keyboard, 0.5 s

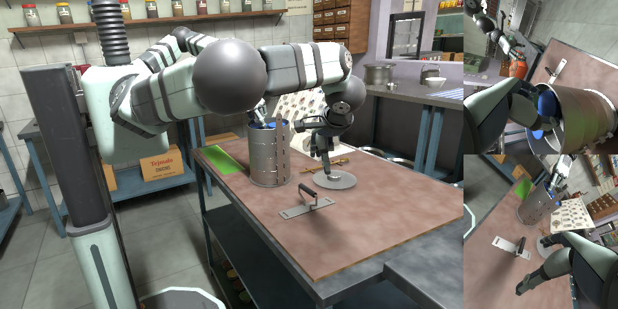R 185 292 635, 1 100 1, 0 -1 100, 81, tips 13 -10 103, 20 89 104, 5 90 105, -8 34 55. L 63 275 926, 24 96 13, -46 0 89, 34, tips 13 -7 105, 13 -70 106, 5 -38 53, -8 -36 47. Base. Camera 1268, -3 37 93, 100 9 0

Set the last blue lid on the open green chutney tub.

L> f10 x15 thumb -1 0 0
